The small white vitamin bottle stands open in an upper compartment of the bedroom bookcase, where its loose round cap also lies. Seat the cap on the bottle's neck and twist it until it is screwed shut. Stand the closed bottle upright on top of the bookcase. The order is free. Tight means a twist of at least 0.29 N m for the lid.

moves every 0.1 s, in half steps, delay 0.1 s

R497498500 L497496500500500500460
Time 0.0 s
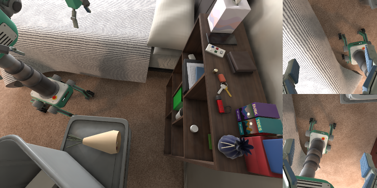C567 R356620331500600500467500406116e297556270 L418623413500600500467500406116e340542437

L480498493500502503460
L452500479501502511460
L420506461503506521500
L395512447503510530460
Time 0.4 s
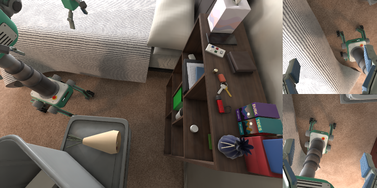C567 R356620331500600500467500406116e297556270 L411624410494600500466498406105e338541436

L382514447506510532468
L378512451509512535500
L378508460511512536500
L378502470512512535500
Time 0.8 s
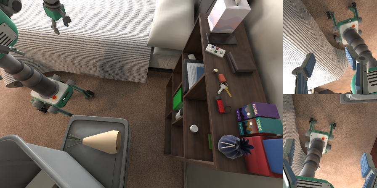C567 R356620331500600500467500406116e297556270 L385628399471595508459495409062e333539431

L394498478512512529500
L418496487511510523500
L451496495508506515500
L482496500
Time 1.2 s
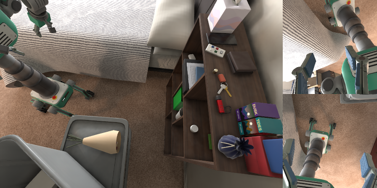C567 R356620330500600500467500406116e297556270 L365628395454587519453495412062e328539426

hold
hold
hold
hold
hold
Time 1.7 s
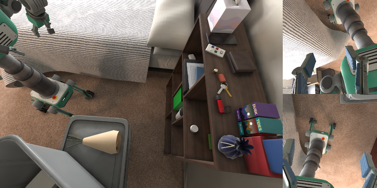C567 R356620330500600500467500406116e297556270 L364628395453586520452494412062e328539426

L496496502
hold
L497496503
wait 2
B501500500
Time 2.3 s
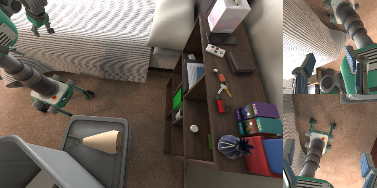C567 R356620330500600500467500406116e297556270 L364627395453586520452494412062e328539426

B505501501
B513504502
B522506502
B531508503
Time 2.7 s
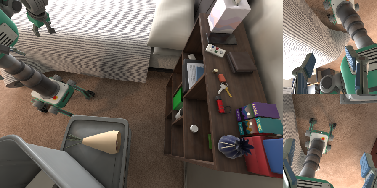C567 R358620330500600500467500405116e300556270 L366627395453586520453494412062e330539426

B538511505
B545513506
B552514506
B558515506
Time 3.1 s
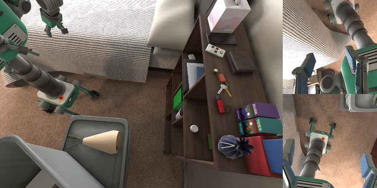C567 R376620330500600500469500405116e319556270 L383627395453586519454494411062e347539426

B561517507
B564518508
L497498503 B566518508
B566518508
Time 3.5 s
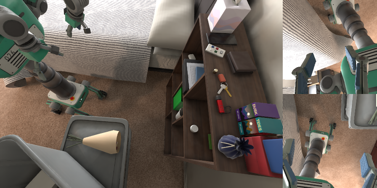C567 R405620331500600500471500404116e348556269 L411627396452586518456494410062e373539426

B566518508
B564518508
B560517507
B556515507
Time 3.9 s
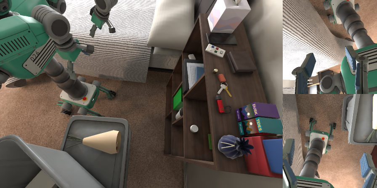C567 R436620332500600500473500404116e381556269 L440628397452586517458494409062e402539426

B551514506
B544512505
B538510505
B530508504
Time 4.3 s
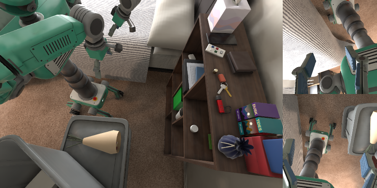C567 R460621334500600500475500403116e406556269 L464628399451586516460494409062e424539427

B521506502
B512504501
B506502500
B508502496
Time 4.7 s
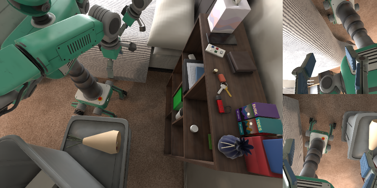C567 R471621335499600500476500403116e418556270 L474628400451586515460494408062e434539428

B518504491
B531507485
B542510479
B550512475
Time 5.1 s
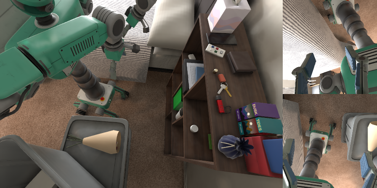C567 R477620332500600500473500404116e423556269 L481627397452586517458494409062e444539426

B556513473
B560514471
B562514469
B561514469
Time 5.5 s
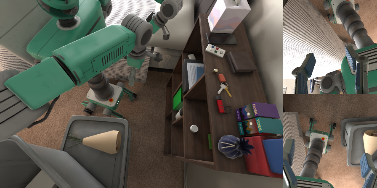C567 R498620324500600500465500406116e439556265 L508627388453586521451494413062e472539420

B557513472
B551511475
B544510479
B534508483
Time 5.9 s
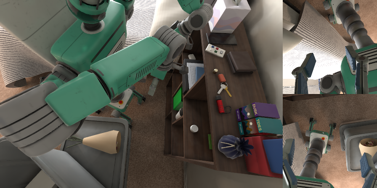C567 R519621313500600500457500410116e454556259 L534628376455586525443494418062e501539411

B522505489
B510502495
hold
hold
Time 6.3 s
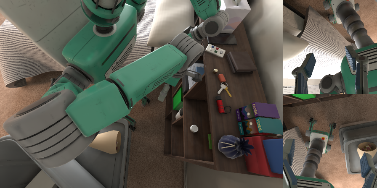C567 R528621308499600500454500411116e460556256 L545628370456586526440494420062e513539406

hold
hold
hold
hold
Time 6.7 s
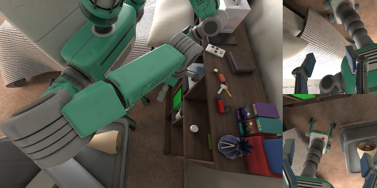C567 R527620308500600500454500411116e460556256 L544627370456586526440494420062e513539406

R499506502488498492460
R504520498474496485460
R517540496456492472460
R531554492444484461500
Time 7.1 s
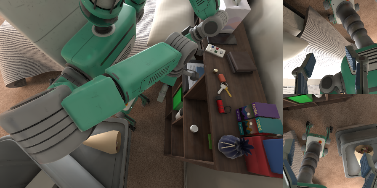C567 R528623307505599491455494411115e460553260 L544627370456586526440494420062e513539406

R536558492445476457460
R535556494452470455477
R529554494465466458500
R524556497479464463500
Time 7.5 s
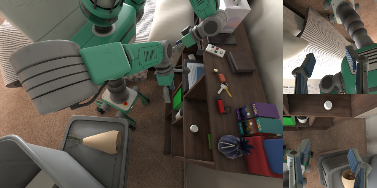C567 R535636305538582458464471411076e463546277 L544627370456586526440494420062e513539406

R524560500495466469500
R526566504505468473500
R529572507514474475500
R534576506524480476500e566584428
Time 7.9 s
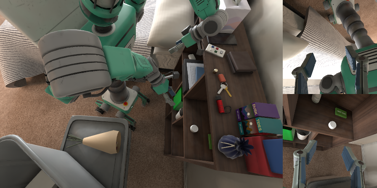C567 R541649305566566465480471406054e470549281 L544627370456586526440494420062e513539406

R551580502528484477500e570608412
R569580497530488478500
R578564494525494484500
R579542492515498489500
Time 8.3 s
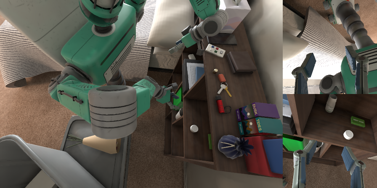C567 R553667306580559486488492401054e485570265 L545627370456586526440494420062e513539406

R576520495
R572506494501498498500
R573500493e516524506
R573500490e519526509
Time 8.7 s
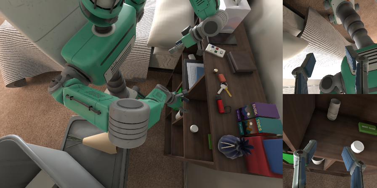C567 R570674304582556491490499401054e491580264 L544627370456586526440494420062e513538406

R572502491
R572500491
R573500493
R573500493
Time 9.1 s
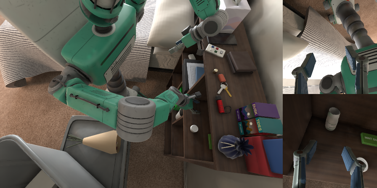C567 R586675302582556491490499401054e495585268 L544627370456586526440494420062e513538406

R568502493
R563500492
R551498494
R534496495
